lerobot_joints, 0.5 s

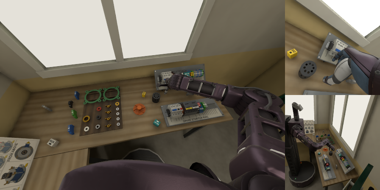R joints 70 41 -93 103 35 -65 82, 539 -110 137, 0 6 -100, 100 -7 -1, 35, tips 12 6 104, 12 72 105, 5 37 62, -9 34 56, -18 33 50. Torso joints 717. Base. Camera 122 4 666, 56 5 -83, 8 -100 0
{"j1.pos": 69.8, "j2.pos": 40.7, "j3.pos": -92.9, "j4.pos": 102.6, "j5.pos": 34.7, "j6.pos": -64.8, "j7.pos": 81.9, "grip.pos": 44, "thumb_x.pos": 12.1, "thumb_y.pos": 6.4, "thumb_z.pos": 104.3, "index_x.pos": 12.3, "index_y.pos": 72.1, "index_z.pos": 105.0, "middle_x.pos": 5.0, "middle_y.pos": 36.7, "middle_z.pos": 62.4, "ring_x.pos": -8.6, "ring_y.pos": 34.2, "ring_z.pos": 55.5, "little_x.pos": -18.1, "little_y.pos": 33.1, "little_z.pos": 49.8, "t1.pos": 716.7, "forward.pos": 0.0, "left.pos": 0.0, "turn_left.pos": 0.0}

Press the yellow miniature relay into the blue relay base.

{"j1.pos": 75.8, "j2.pos": 14.8, "j3.pos": -103.5, "j4.pos": 85.3, "j5.pos": 38.2, "j6.pos": -73.2, "j7.pos": 98.4, "grip.pos": 44, "thumb_x.pos": 12.0, "thumb_y.pos": 6.5, "thumb_z.pos": 104.3, "index_x.pos": 12.3, "index_y.pos": 72.3, "index_z.pos": 105.0, "middle_x.pos": 5.5, "middle_y.pos": 36.1, "middle_z.pos": 62.8, "ring_x.pos": -8.6, "ring_y.pos": 34.3, "ring_z.pos": 55.7, "little_x.pos": -17.6, "little_y.pos": 33.1, "little_z.pos": 49.1, "t1.pos": 715.8, "forward.pos": 0.0, "left.pos": 0.0, "turn_left.pos": 0.0}
